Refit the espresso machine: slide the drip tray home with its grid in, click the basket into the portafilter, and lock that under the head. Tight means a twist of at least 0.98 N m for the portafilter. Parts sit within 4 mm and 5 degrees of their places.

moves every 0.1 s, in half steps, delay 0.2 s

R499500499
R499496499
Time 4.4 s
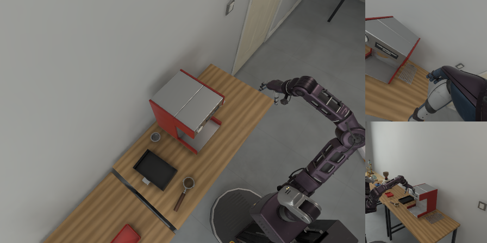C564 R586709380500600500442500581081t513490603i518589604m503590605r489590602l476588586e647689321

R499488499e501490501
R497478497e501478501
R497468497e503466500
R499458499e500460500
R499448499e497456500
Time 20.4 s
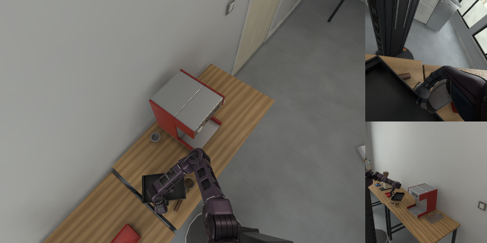C564 R455799267496596528516528405025t513520604i518557605m504557605r490556602l477553592e502730310

B463481521
B458479523
B453476525
B449474527
B447473529
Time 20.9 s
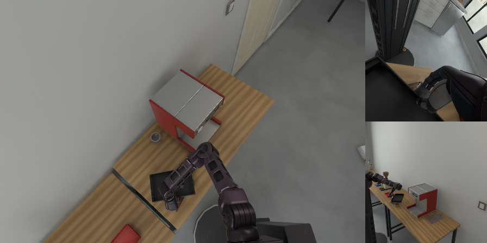C564 R469799271494596527523528407025t513520604i518557605m504557605r490556602l477553592e512730317

B445471531
B442470533
B439468534
B437467534
B435466535
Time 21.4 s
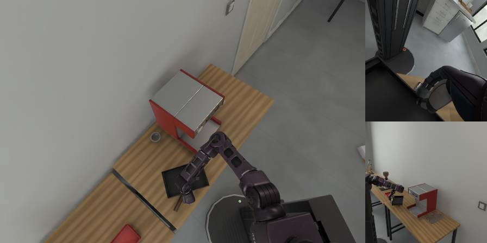C564 R491799280491596527534528410025t513520604i518557605m504557605r490556602l477553592e528730330

B434466537
B435466537
B434466537
B435466536
B436466535
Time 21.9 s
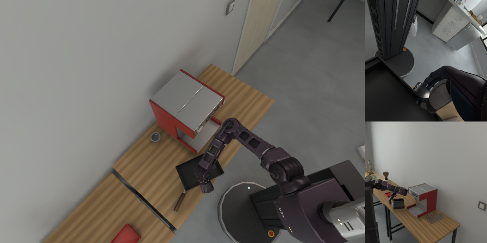C564 R515799294487596525545528415025t513520604i518557605m504557605r490556602l477553592e545730348

B437467535
B437468535
B441469533
B442470532
B445472530
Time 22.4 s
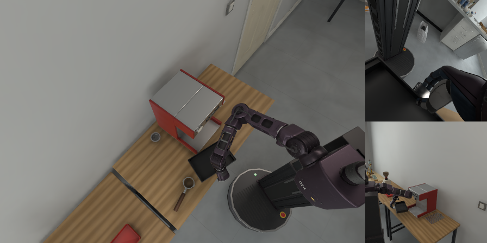C564 R537799310484596523556528422025t513520604i518557605m504557605r490556602l477553592e559730368

B448474528
B452475527
B456477525
Rt501527490i499485496m500493497 B460480522
B465483519
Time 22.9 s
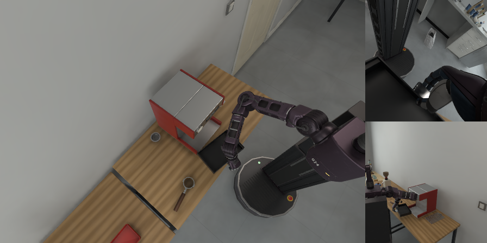C564 R553799325482596521564528429025t513520604i518557605m504557605r490556602l477553592e568730386

B469485517
B474487514
B479489511
B484492509
B489495506
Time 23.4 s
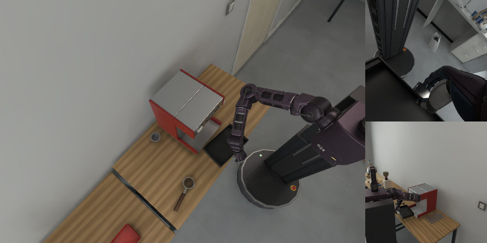C564 R561799335480596520569528433025t513520604i517558605m504557604r490556602l477553592e573730397

hold
hold
hold
hold
hold
